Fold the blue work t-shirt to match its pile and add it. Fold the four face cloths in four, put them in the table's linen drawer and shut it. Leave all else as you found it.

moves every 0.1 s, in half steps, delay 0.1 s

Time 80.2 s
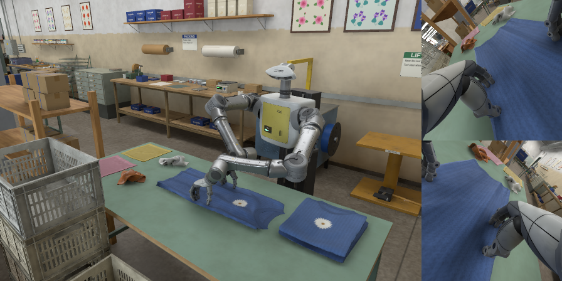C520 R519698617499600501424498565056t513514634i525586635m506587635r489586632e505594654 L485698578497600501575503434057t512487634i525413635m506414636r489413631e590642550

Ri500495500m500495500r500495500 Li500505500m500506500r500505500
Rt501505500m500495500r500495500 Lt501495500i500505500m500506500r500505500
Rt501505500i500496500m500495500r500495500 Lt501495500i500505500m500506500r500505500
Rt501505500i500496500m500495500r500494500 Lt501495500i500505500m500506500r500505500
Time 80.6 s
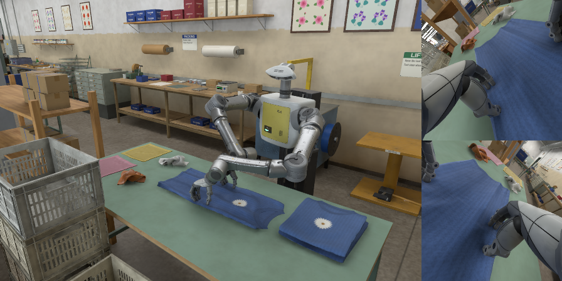C520 R519698617499600501424498565049t513515634i525581635m506581635r489579632e505594653 L484698578497600501575503434050t513485634i524419635m506420636r489420631e590642550

Rt501505500i500496500m500495500r500495500 Lt501495500i500505500m500506499r500505500
Rt501506500i500496500m500495500r500494500 Lt501494500i500505500m500506499r500505500
Ri500496500m500495500r500494500 Li500505500m500506500r500505500
R501506503t501506500i500496500m500495500r500494500 Lt501494500i500505500r500505500
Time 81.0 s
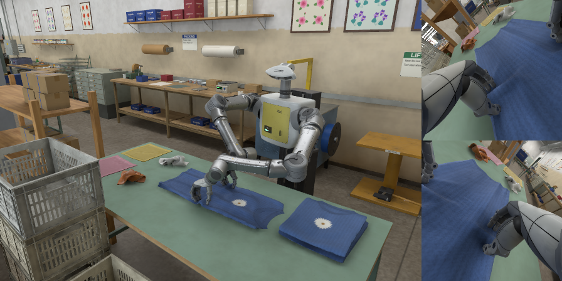C520 R519698617499600501424498565042t513518634i525576635m506576635r489573632e505594653 L484698578497600501575503434042t513483634i525425636m506427635r489426631e590642550

Rt501506500i500496500m500495500r500494500 Lt501494500i500505500m500505500r500505500
R501504503t501506500i500496500m500495500r500494500 Lt501493500i500505500m500506500r500505500
Rt501507500i500496500m500495500r500494500 Lt501493500i500506500r500505500
Rt501507500i500496500m500495500r500494500 Lt501493500i500506500m500506500r500505500
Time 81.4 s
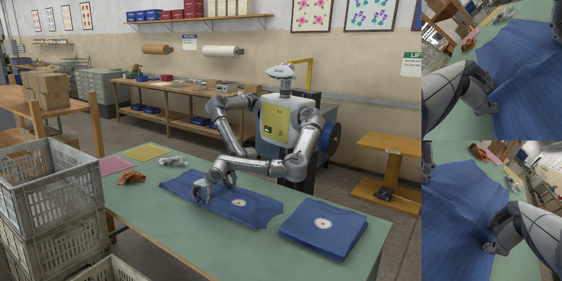C520 R519698617499600501424498565034t514521634i525571635m506570635r489565632e505594653 L485698578497600501575503434032t514480634i525431636m506432636r489433631e590642550

R499504502t501508500i500496500m500494500r500494500 Lt501492500i500506500m500506500r500505500
Rt501508499i500496500m500494499r500494500 Lt501492500i500506500m500506500r500505500
Rt501508499i500496500m500494499r500494500 Lt501492500i500506500m500506500r500505500
Rt501508500i500495500m500494500r500494499 Lt501491499i500507499m500506499r500505500
